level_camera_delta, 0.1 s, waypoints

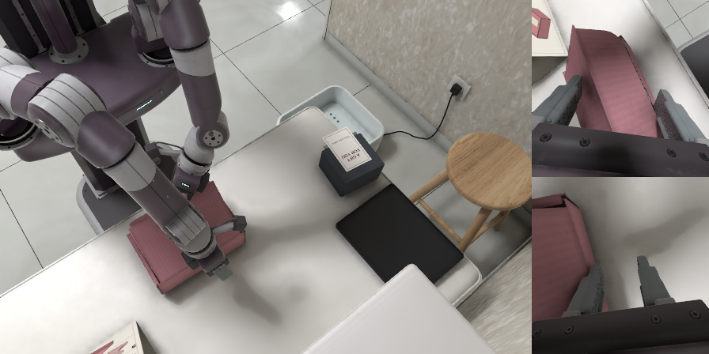R -80 991 320, 24 97 -4, 54 -16 -83, 44. L -192 924 430, -46 80 -39, -1 43 90, 94. Base. Camera 1754, 2 88 48, 100 -2 0

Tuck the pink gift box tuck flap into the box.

R498502501500500500501 L507513487505499491500 B500500500
